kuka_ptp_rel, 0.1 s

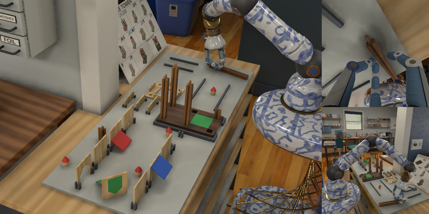R joints -13 51 -53 96 36 69 109, 450 -182 39, -25 5 -97, -91 -34 22, 22, tips 0 -8 147, 34 20 147, -7 5 147. Torso joints 528. Base. Camera 37 1525 991, 30 -77 -57, -92 -40 4

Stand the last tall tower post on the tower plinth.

PTP_REL {A1 -0.01, A2 0.11, A3 0.10, A4 0.15, A5 0.13, A6 -0.24, A7 -0.06}
